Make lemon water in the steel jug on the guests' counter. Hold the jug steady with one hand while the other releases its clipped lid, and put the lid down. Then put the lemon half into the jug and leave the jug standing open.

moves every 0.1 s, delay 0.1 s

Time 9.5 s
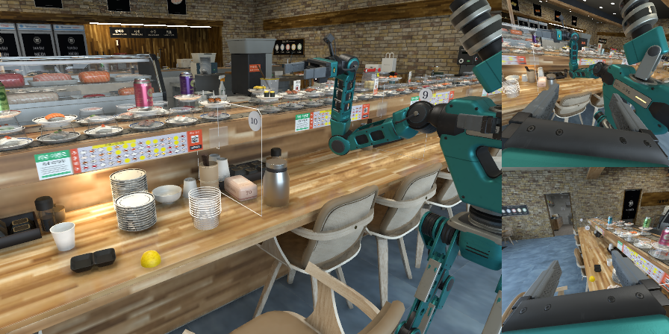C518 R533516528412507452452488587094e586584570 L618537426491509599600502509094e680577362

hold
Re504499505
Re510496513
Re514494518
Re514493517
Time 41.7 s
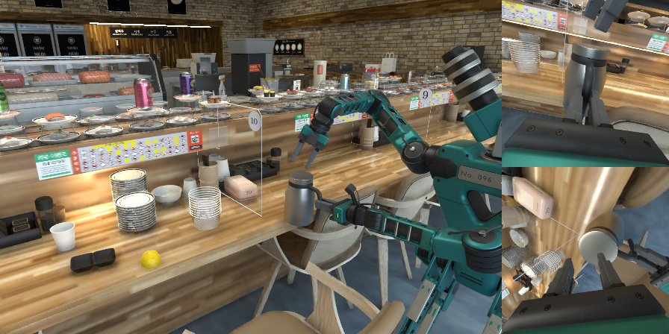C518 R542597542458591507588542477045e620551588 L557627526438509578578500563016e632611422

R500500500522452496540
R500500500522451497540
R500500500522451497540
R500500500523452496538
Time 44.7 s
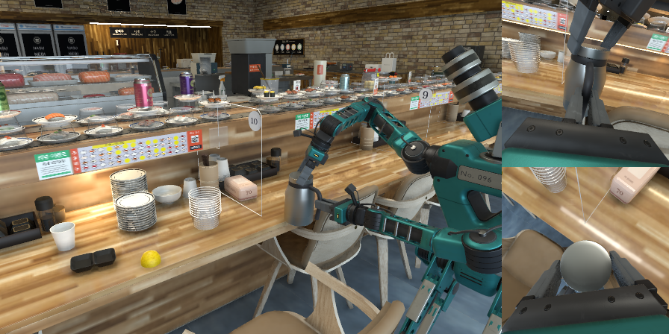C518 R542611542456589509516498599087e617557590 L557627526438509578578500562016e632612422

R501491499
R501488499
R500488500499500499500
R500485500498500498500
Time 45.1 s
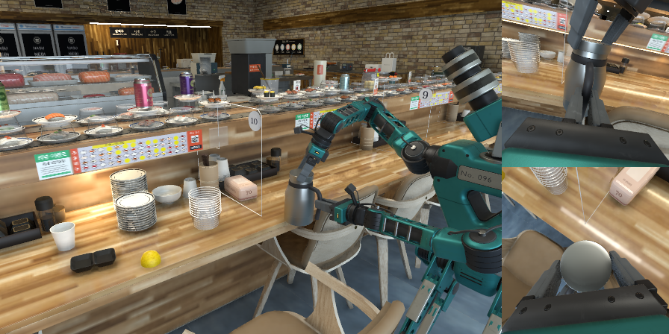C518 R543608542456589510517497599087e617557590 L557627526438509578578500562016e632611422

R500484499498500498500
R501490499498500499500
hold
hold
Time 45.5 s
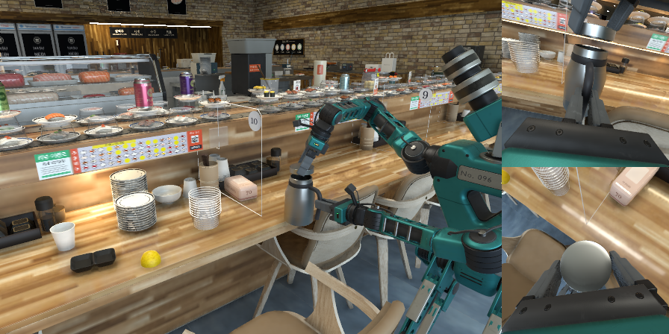C518 R543602541458591507517500599087e617557590 L557627526438509578578500562016e632612422

hold
R487499494
R474498488500499500500
R466498485501498500500
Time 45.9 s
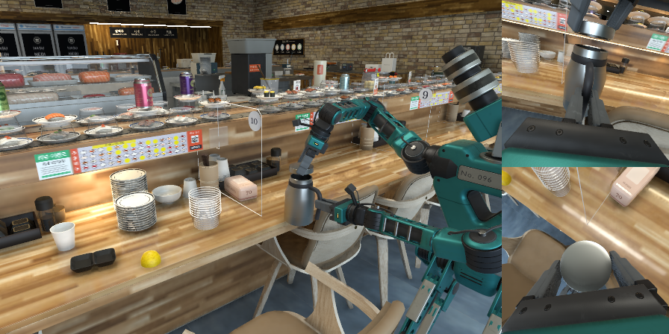C518 R541601540458591507516501599087e614558589 L557627526438509578578500562016e632612422

R464496484e460514485
R465497483500498501500e466509483
R467498485e476493481
R469497487e485475477
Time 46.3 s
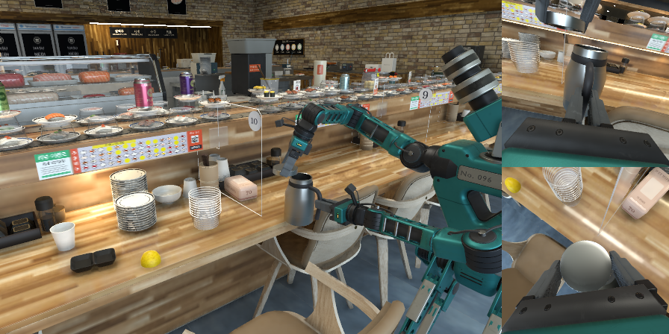C518 R525601534459591506514500599087e598563583 L557627526438509578578500562016e632612422

R466497484499498501500e486467471
R459498480499497501500
R456505479500497501500
R458518479500497501500
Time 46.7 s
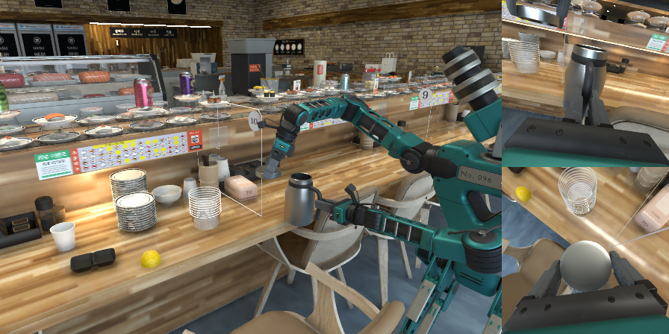C518 R510600527459591505512500599087e589552571 L557627526438509578578500562016e631611422

R466530483500497501500
R477541489499497501500
R487548493499497501500
R492551495500497501500
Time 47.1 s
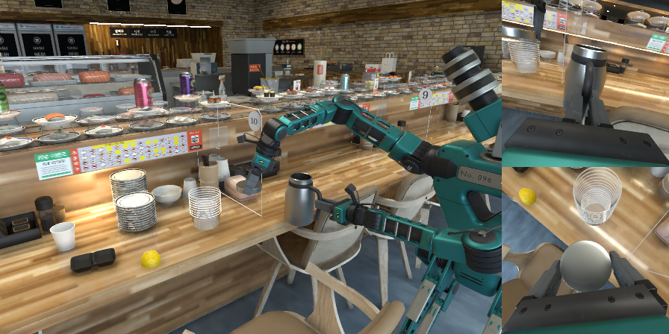C518 R495613520459591503508500600087e579553558 L557627526438509578578500562016e632612422

R494551496e488512489
R494550497500498501500e488511486
R495545497e489513487
R497536497500498500500e491513490
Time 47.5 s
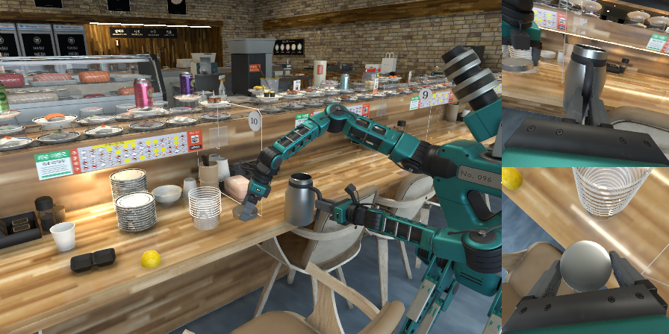C518 R491636519458591502505500600087e573559553 L557627526438509578578500562016e632611422

R498525498e494510493
R499516499e496506495
R499510500
R500508500
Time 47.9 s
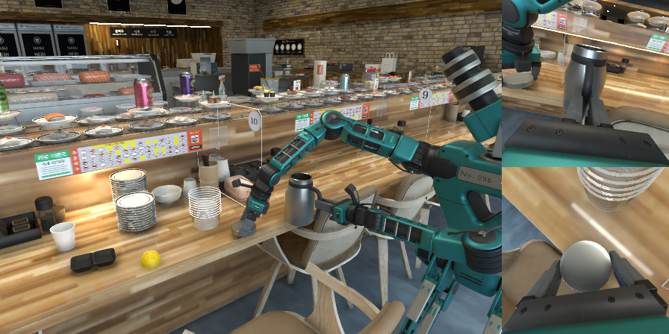C518 R490649518458591502503500600087e570564550 L557627526438509578578500562016e632612422

R500507500500500500510
hold
R500502500
hold
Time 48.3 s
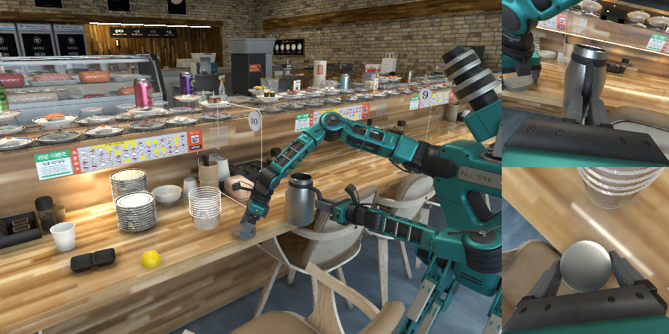C518 R490651518458591502503500600088e569565549 L557627526438509578578500562016e632612422

hold
hold
hold
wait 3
R500498501
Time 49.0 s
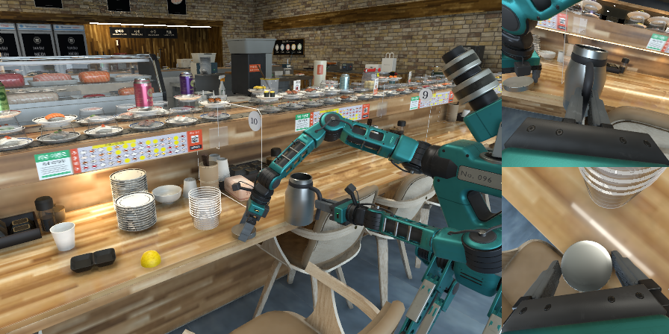C518 R490651517458591502503500600094e569565549 L557627526438509578578500562016e632612422

R500487501
R501476500
R502471500499501500500
R504469500500503500460
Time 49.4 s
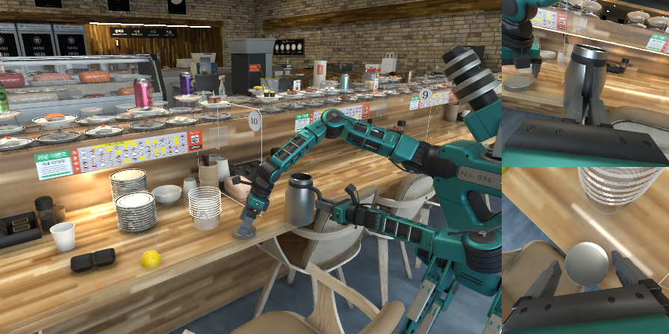C518 R490644518458591501503500600094e570563550 L557627526438509578578500562016e632612422

R508465500500507500460
R511460500500510499460
R515456499500513499460e512476501
R520456499500515499468e515473500
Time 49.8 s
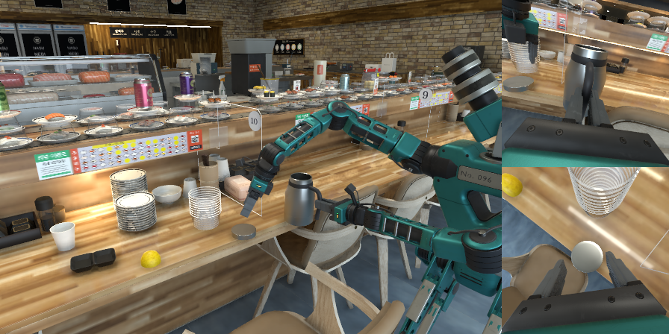C518 R494627518459591506515500599069e575556553 L557627526438509578578500562016e632612422

R527459500499516499500
R534466501499517498500
R542475501500517498500
R547484502500517498500
